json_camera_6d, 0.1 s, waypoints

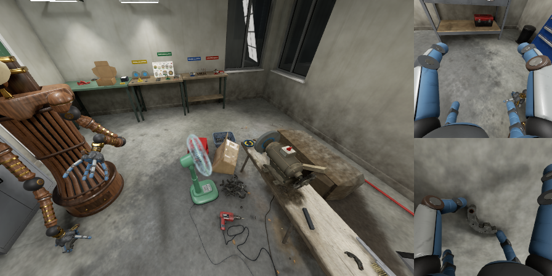R -1264 988 1313, 2 79 61, 19 60 -78, 106, tips 0 -63 179, 146 0 157, 0 63 179, -140 0 163. L -817 267 946, 0 92 -38, -66 -28 -69, 195, tips 0 110 179, 110 0 179, 0 -110 179, -110 0 179. Base. Camera 1583, -2 -79 -61
{"right": {"position": [-1.264, 0.988, 1.313], "rotation": [0.982, -0.133, 0.138, 0.190, 0.600, -0.777], "gripper": 0.106, "thumb": [0.000, -0.063, 0.179], "index": [0.146, 0.000, 0.157], "middle": [0.000, 0.063, 0.179], "ring": [-0.140, 0.000, 0.163]}, "left": {"position": [-0.817, 0.267, 0.946], "rotation": [0.750, -0.254, -0.610, -0.661, -0.285, -0.694], "gripper": 0.195, "thumb": [0.000, 0.110, 0.179], "index": [0.110, 0.000, 0.179], "middle": [0.000, -0.110, 0.179], "ring": [-0.110, 0.000, 0.179]}, "base": [0.000, 0.000, 0.000]}

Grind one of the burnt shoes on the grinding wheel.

{"right": {"position": [-1.264, 0.990, 1.315], "rotation": [0.982, -0.130, 0.140, 0.190, 0.598, -0.779], "gripper": 0.106, "thumb": [0.000, -0.063, 0.179], "index": [0.146, 0.000, 0.157], "middle": [0.000, 0.063, 0.179], "ring": [-0.146, 0.000, 0.157]}, "left": {"position": [-0.817, 0.268, 0.947], "rotation": [0.750, -0.255, -0.611, -0.662, -0.285, -0.694], "gripper": 0.195, "thumb": [0.000, 0.110, 0.179], "index": [0.110, 0.000, 0.179], "middle": [0.000, -0.110, 0.179], "ring": [-0.110, 0.000, 0.179]}, "base": [0.000, 0.000, 0.000]}
